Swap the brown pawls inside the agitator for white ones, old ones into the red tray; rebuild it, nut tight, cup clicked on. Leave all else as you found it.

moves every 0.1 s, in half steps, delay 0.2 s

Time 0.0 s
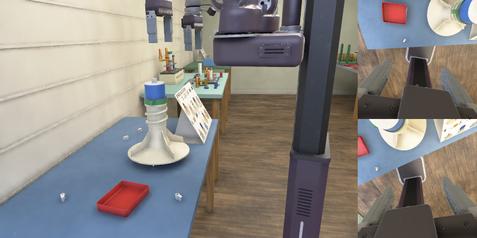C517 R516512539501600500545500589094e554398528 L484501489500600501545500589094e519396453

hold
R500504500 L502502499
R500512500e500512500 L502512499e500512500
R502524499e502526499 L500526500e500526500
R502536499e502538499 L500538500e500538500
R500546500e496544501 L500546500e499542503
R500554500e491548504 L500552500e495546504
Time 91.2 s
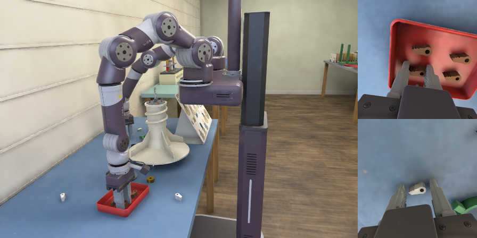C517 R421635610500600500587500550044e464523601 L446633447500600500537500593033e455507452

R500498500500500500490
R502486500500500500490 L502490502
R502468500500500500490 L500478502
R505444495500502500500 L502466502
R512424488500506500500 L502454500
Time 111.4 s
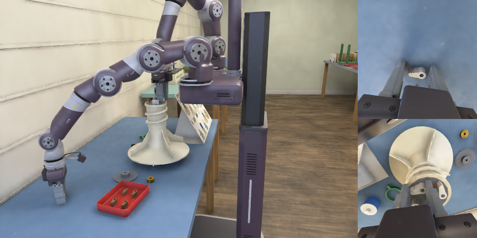C517 R480566546500600500453500412031e509448564 L388634464500600500473500596046e438531476

hold
hold
hold
L502496502
hold
L500496502
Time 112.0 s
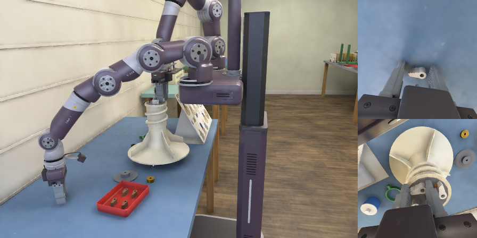C517 R480566546500600500453500412031e509448564 L388634464500600500473500596046e438531476

hold
hold
hold
R502500502500500500514 L502498500500500500460
R502500502500500500511 L502498500500500500460
L502498500500500502463
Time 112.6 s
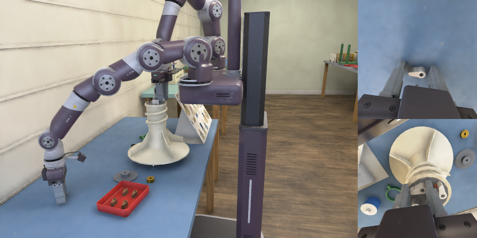C517 R480566546500600500453500412036e509448564 L388634464500600500473500596046e438531476

hold
R500488500 L502488502500500500500
R502470500 L500468502
R502454502 L505444507500502500500
R502444502 L516426517500504500500
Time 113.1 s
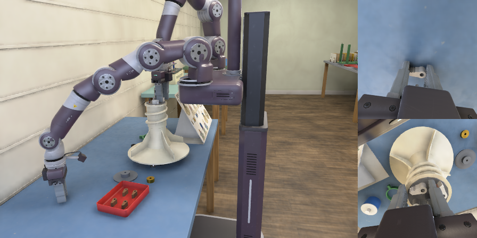C517 R480565546500600500453500412042e511447566 L388632464500600500473500596031e438527475

R500440508500504500500 L533420534500508498500
R497436517500512500500 L551422553500514498500
R490448531500526500500 L564424569500520498500
R481474549500542500500 L570428576502522498500
R472504565500560500500 L572432580502522498500
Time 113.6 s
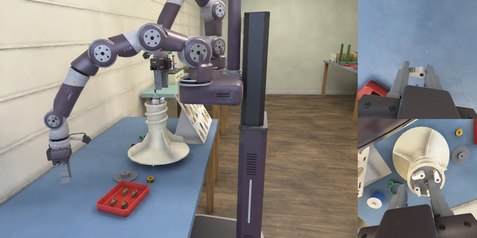C517 R479550548500600500448500415042e520440573 L395614472499600499481500598031e439499481

R462530579500578500500 L572434580501522496500
R457552586502592500500 L572432578501520496500
R453570586502602500500 L572432578502520498500
R453584582502604502500 L572434580502522498500
R454594576500604502500 L572434580502522498500
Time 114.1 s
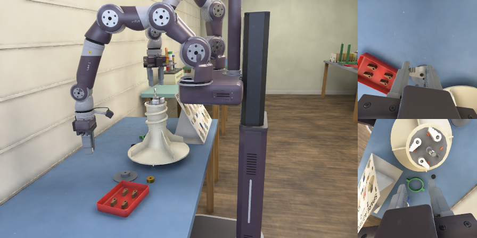C517 R470555566501600500407500464042e509444577 L413596493499600500500500600031e448475494

R457598571500602502500 L572434578502522498500
R458602569502600502500 L572434578500522498500
R458602567503598504500 L572434578500522498500
R458602567503600504500 L572434578502522498500
R458602567500600502500 L572434578501522496500
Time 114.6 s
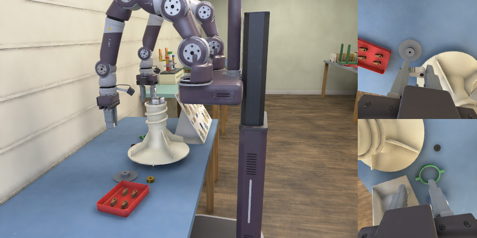C517 R457583586501600499421501561042e486462586 L434577516498600499521501598031e465458507

R458604567500600502500 L574436579501522496500
R460602565503596504500 L574442579502522498500
R461600561503592504500 L576448577502520498500
R469596551501578504500 L570456570502518498500
R479592537500556502500 L562470559501516496500
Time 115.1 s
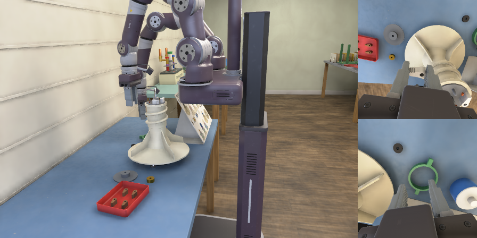C517 R447607601501600500488500599042e472488598 L451562534498600500538501593031e485446514

R488576521500534502500 L549490544501512496500
R494558509502516502500 L529514525502508498500
R499536504503506504500 L514522510
R500516500 L505512503
R500504500500500502500
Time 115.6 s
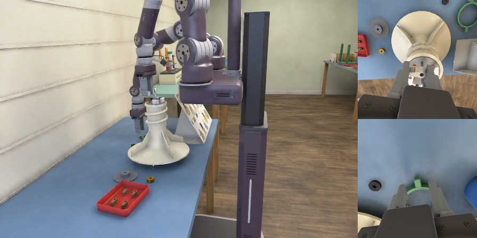C517 R442626608501600500525500597042e469505602 L463560546500600500548500588031e490445517

hold
hold
R502502498500500500490 L502502500
R502504498 L502504498500498500500
R500508498 L502506498500496500500
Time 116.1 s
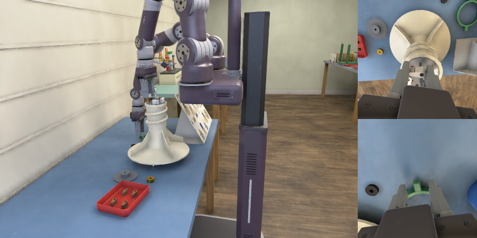C517 R442628609500600500525500597042e469506602 L463560546500600500548500588031e489445518

R500508498 L502506498
R502510500 L502506498
R502508500 L502506498
R502508500 L502506500
R500508500 L502508500
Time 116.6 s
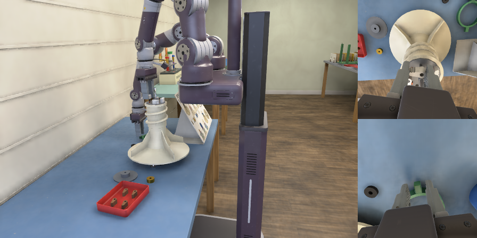C517 R442630608500600500525500597032e468508602 L463562546500600500546500589031e489446518

R500510500 L502510500
R502510500 L502510500
R502508500 L502510500
R502508500 L502510500
R502506500
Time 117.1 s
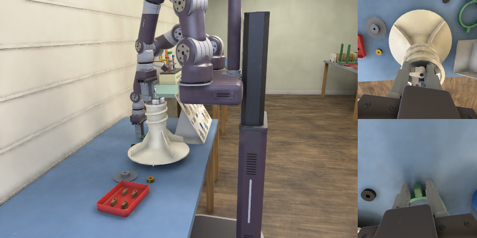C517 R442632608500600500525500597032e468511602 L463564546500600500546500589031e487448520

L502502500
hold
hold
R500500498
hold
L504500499
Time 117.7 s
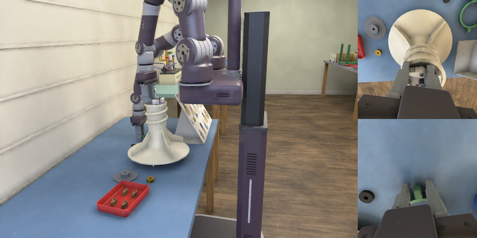C517 R442634608500600500525500597032e468512602 L463566546500600500546500589031e487448520

hold
hold
R502498500500498500468 L504500499500500500515
L504500499500500500511
hold
hold
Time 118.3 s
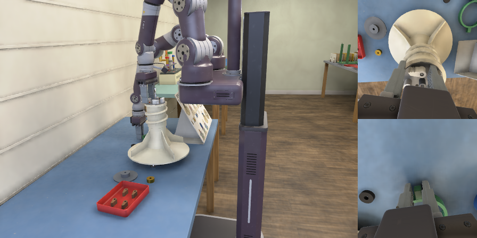C517 R442634608500600500524500597013e468512602 L463566545500600500546500589042e487448520

R502486502 L502490500
R502466500500502500500 L502476500
R506438497500506500500 L498464492500498500500
R511414494500510500500 L492464477500496500500
R520396490500522500500 L485472462500492500500
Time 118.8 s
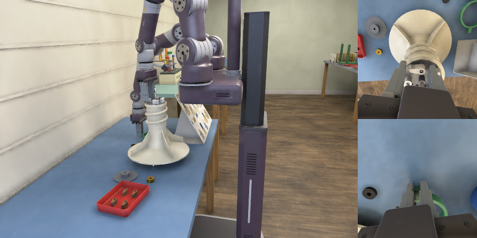C517 R443627608500600500526500597013e469505602 L463562545500600500546500589042e489446518

R534386485500536498500 L478488451500488500500
R543378481498544498500 L472504440498484500500
R547376481498550498500 L466516427498480500500
R551376478498552498500 L462528420500476500500
R551376478499552496500 L460542418500472500500
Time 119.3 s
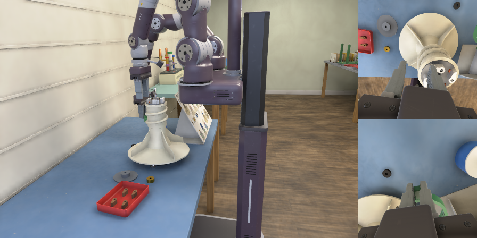C517 R451597605498600500555501584013e479476598 L456560532500600500535500594042e487444510

R550376476499552496500 L461558422498470500500
R550376474497554496500 L464572431496472503500
R550380464498556498500 L469582443498472502500
R549386450498560498500 L474590452498474502500
R547400428497562496500 L478598461498474502500
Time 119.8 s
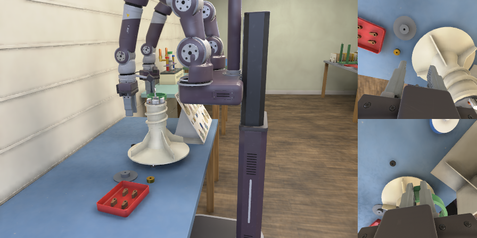C517 R464565598499600500588501548013e502449591 L446576513501600501511499599042e471454505

R543418408497564496500 L482602469498476502500
R536442399498560498500e559468466 L483604473498476502500
R527466399496550499500e531478472 L483604475498476502500e457596488
R519488407496540499500e505488475 L484600479498478502500e477598484
R515506418496534499500e491500475 L488596482500482502500e489594486
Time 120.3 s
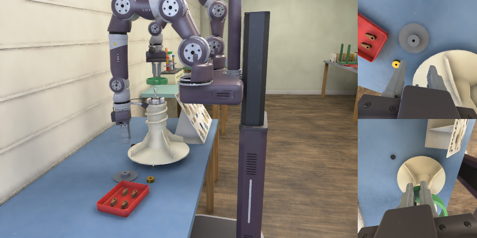C517 R474546576499600502600501497013e521438581 L441602505501600500488500599042e453477502

R510528437496526499500e473508475 L491584485501486504500e493584487
R508554458496516499500 L494574491501490504500
R503564475498508498500 L497558496
R500558490498504500500e467516486 L502544498e502546500
R500538498e469516490 L502528500e508530498
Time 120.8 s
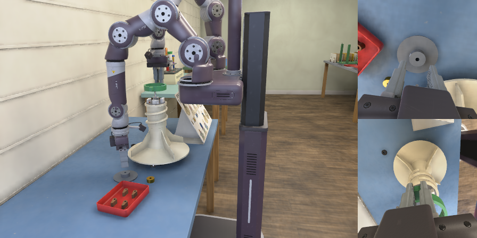C517 R476555562501600501597500477013e513441575 L438623501500600500477500597042e450498500

R502518500e483506495 Le506514501
Re493500497
R502500500
L500500500
L500500500500498500514
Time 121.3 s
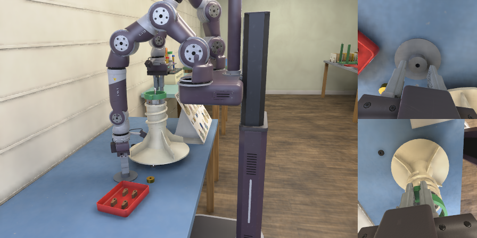C517 R476560561500600500597500477013e509443573 L438627501500600500477500597042e452501499

hold
hold
hold
R502500500 L500500500
R502504500 L500504500
R502506498 L498508500
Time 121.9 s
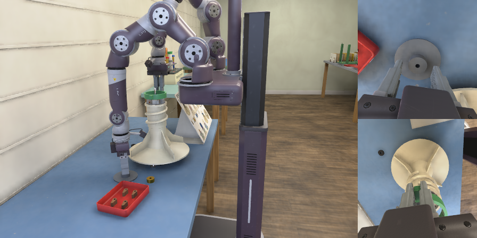C517 R476560561500600500597500477013e509443573 L438627501500600500476500597056e451502499

R500506498 L498508500
R500506500 L500508500
R502506502 L502508500
R502508500 L502508500
R502510500 L500508500
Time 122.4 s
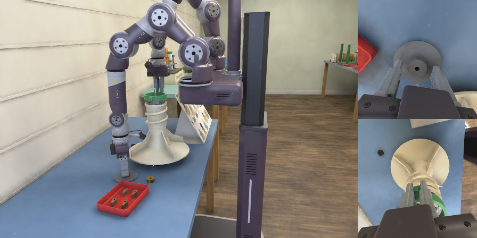C517 R476562561500600500597500477013e508444573 L438629501500600500476500597056e451504499

R500510500 L500510500
R500508500 L502510502
R502508500 L502508502
R502510500 L500506500
R502510502e494504499 L500506500e506508501
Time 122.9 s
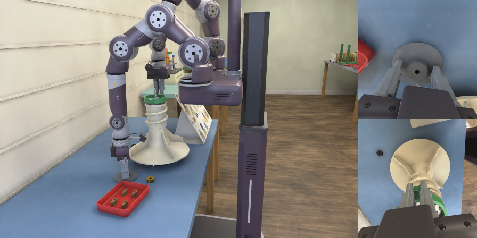C517 R476565561500600500597500477013e506445572 L438632501500600500476500597056e450506499

R502508502e494504499 Le506506501
R502506500e494504499
R502508500e493504497
R502500500
hold
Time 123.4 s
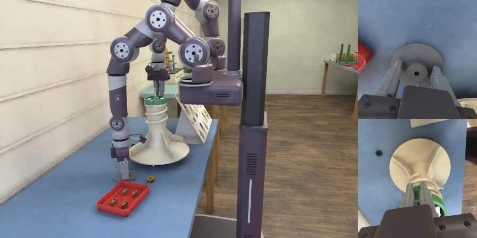C517 R476566561500600500597500477013e505446572 L438633501500600500476500597056e451507499

hold
hold
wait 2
R500500500500500500519 L500498500500500500460
L500498500500500500460
L500500500500500500462
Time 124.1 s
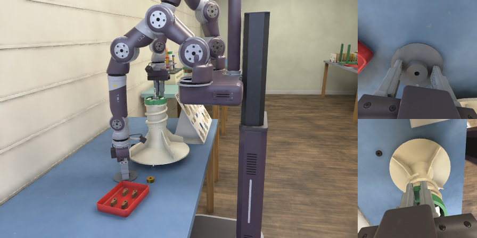C517 R476566561500600500597500477018e505446571 L438633501500600500476500597053e451507499

hold
R502498502
R502484502 L502486500
R500464502500498500500 L502468502
R490458510500478500500 L503446504
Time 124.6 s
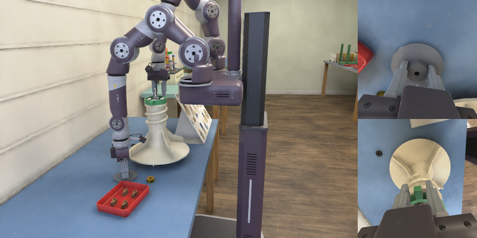C517 R476565561500600500597500477032e506445572 L438632501500600500476500597036e451506499

R474470525502448500500 L505430505
R458494537502418500500 L508414511500498500500
R451518540502398500500 L514402518500496500500
R450536538502388502500 L519396523500494498500
R453546533502384502500 L521394526500494498500
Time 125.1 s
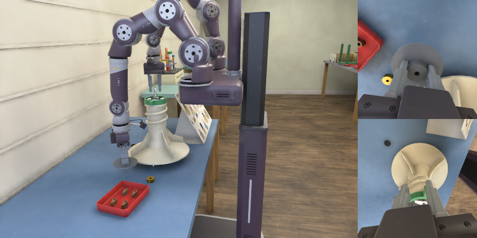C517 R468561567501600500595500530032e504445576 L440612503499600501475499597036e457487501

R459556528502384502500 L524392528500496498500
R460562526502384502500 L526392530500494498500
R461568522502384502500 L524392530500494498500
R463572519502384502500 L524390530500494498500
R465574517500384502500 L526392532502494498500
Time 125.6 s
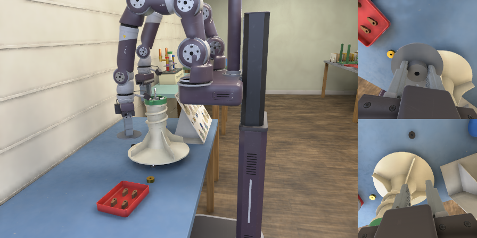C517 R457575575500600500521500598032e488456578 L446584511498600500470499595036e473463504

R467578517500384502500e471536506 L527392535502494498500e565424498
R466580515502384502500e482540503 L533398543499494496500e555426502
R466584515502382502500 L538404550499494496500
R466586515502384500500 L544416559500494498500
R466582515502384502500 L550424570502494498500
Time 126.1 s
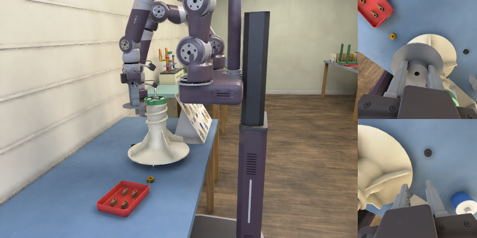C517 R447596579501600500425500566032e476475581 L454557521499600500465500594036e492444503

R468582514500384502500 L553442575502494498500
R468586514500384502500 L553462575502494498500
R472590512500400502500 L548480568502494498500
R477590508501422504500 L542492557
R487578505501450504500 L528506541502498498500
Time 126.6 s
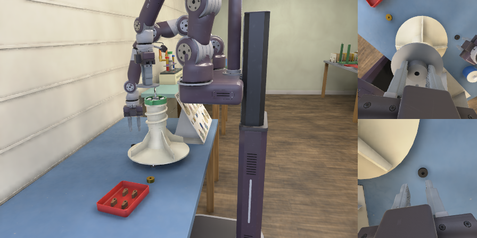C517 R439618582501600500404501472032e467497583 L467544539499600500460500592036e503439503

R494558503501476504500e480550500 L517520525
R500534500500492502500 L509520513
R502516500 L505508505
hold
hold
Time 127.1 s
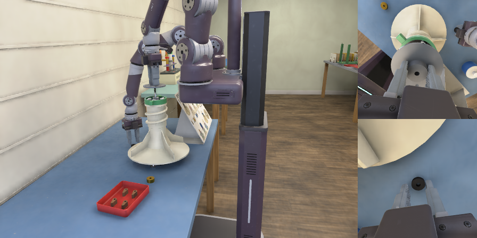C517 R437631583501600500414500450032e463509583 L471547546500600500459500591036e501440507

hold
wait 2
R500498498
hold
hold
R502500500500500500514
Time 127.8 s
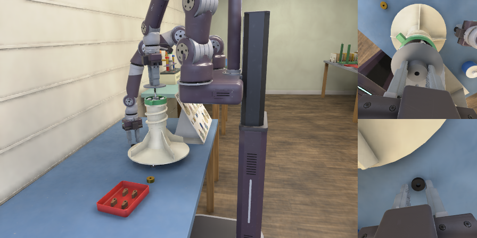C517 R437631583500600500414500450032e463509583 L471546546500600500459500591036e501440507

hold
hold
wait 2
R500500500 L500502500
L500506502
R500502500 L500506502
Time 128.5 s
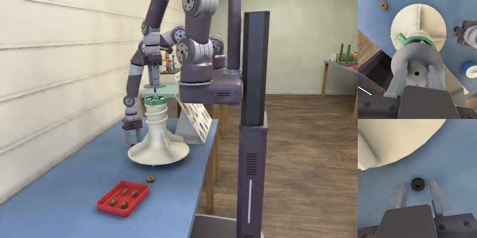C517 R437631583500600500414500450046e463509583 L471547546500600500459500591036e501440507

R500502500 L500506500
R500502500 L502506500
R500502500 L502506500
L502508500
R502502500 L500510500
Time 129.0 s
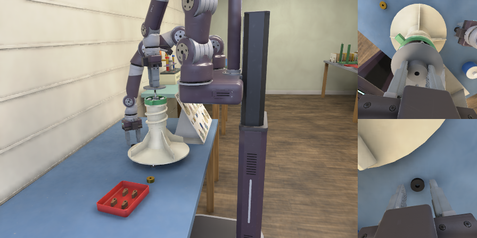C517 R437632583500600500414500450046e463510583 L471549546500600500459500591036e500441509

R502502500 L502510500
R502504500 L502510500
L502510500
R500502500 L500510500
L502510500
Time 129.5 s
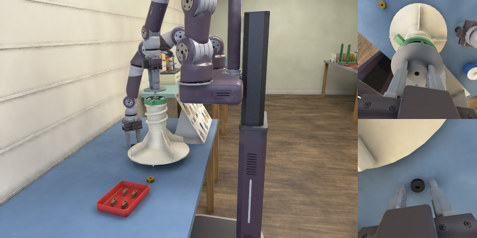C517 R437633583500600500414500450046e463511583 L471552546500600500459500591036e499442510

R500502500 L502510500
R502502500 L502510500
R502502500 L500510500
R502502500 L502512500
R500502500 L502512500
